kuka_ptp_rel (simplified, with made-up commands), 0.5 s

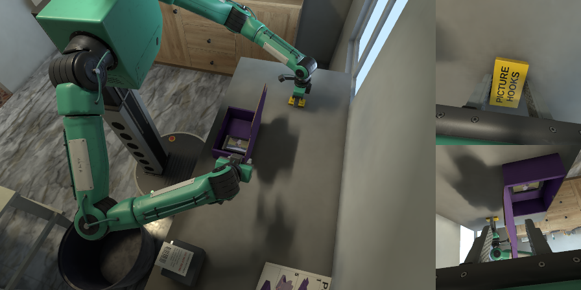R joints 17 52 -20 107 94 -75 -59, 517 -265 1034, 8 72 -69, -99 11 0, 51. L joints 54 20 -66 54 56 -77 22, 707 205 836, 1 1 -100, 14 99 1, 50. Torso joints 797. Base. Camera 595 -663 1812, -19 49 -85, 97 22 -9

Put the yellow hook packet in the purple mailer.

L: PTP_REL {A1 0.01, A2 0.00, A3 0.12, A4 0.09, A5 0.17, A6 -0.14, A7 -0.06}
L: GRIP(40.5)
